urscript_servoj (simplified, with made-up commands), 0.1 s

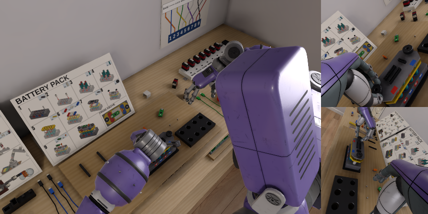R joints 113 74 -74 99 114 -72 -40, 484 -298 182, 0 0 -100, 45 89 0, 92, tips 15 -6 124, 23 98 127, 6 103 126, -10 40 66. L joints 103 35 -75 122 52 -82 59, 480 15 124, 0 -1 -100, -91 40 0, 17, tips 15 -30 124, 23 -62 125, 7 -62 125, -10 -43 56. Torso joints 412. Base. Camera 108 333 889, 47 -49 -73, -70 -71 3
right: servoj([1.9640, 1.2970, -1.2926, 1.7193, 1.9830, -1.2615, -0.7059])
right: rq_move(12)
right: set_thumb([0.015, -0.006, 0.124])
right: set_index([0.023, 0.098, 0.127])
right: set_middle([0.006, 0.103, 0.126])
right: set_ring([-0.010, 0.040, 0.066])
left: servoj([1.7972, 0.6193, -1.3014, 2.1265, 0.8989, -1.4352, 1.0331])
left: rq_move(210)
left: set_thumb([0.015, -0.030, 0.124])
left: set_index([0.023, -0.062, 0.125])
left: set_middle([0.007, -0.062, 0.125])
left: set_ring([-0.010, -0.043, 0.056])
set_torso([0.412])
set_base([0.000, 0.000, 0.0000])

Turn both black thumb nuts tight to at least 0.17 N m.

right: servoj([1.9451, 1.2352, -1.2875, 1.7444, 1.9815, -1.2578, -0.7218])
right: rq_move(65)
right: set_thumb([0.015, 0.007, 0.124])
right: set_index([0.024, 0.093, 0.126])
right: set_middle([0.006, 0.092, 0.126])
left: servoj([1.7969, 0.6197, -1.3014, 2.1257, 0.8993, -1.4344, 1.0324])
left: rq_move(249)
left: set_thumb([0.017, -0.043, 0.120])
left: set_index([0.022, -0.054, 0.123])
left: set_middle([0.006, -0.057, 0.123])
